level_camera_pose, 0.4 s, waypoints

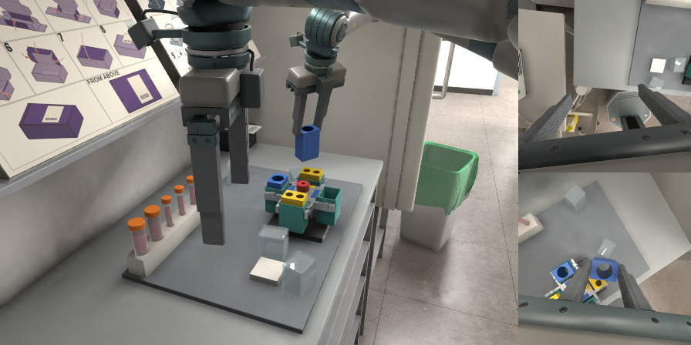R 111 359 953, -9 96 28, 89 -4 45, 49. L -43 254 429, 0 100 0, 16 0 99, 128. Base. Camera 1484, -1 45 89, 100 2 0
R528590488491596528589496545049 L489563357500600500516500599128 B500500500

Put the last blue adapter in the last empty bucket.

R536590465478594525559492581043
